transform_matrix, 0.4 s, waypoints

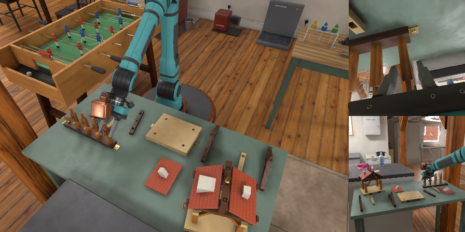R 641 256 90, 68 22 -70, -31 95 0, 42. Camera 879 903 825, -49 -50 -71, -72 70 0
matrix: -0.667 -0.309 0.678 0.641 -0.218 0.951 0.219 0.256 -0.713 -0.002 -0.701 0.090; gripper: 0.042

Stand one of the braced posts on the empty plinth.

matrix: -0.670 -0.309 0.675 0.642 -0.216 0.951 0.222 0.256 -0.710 0.003 -0.704 0.089; gripper: 0.005
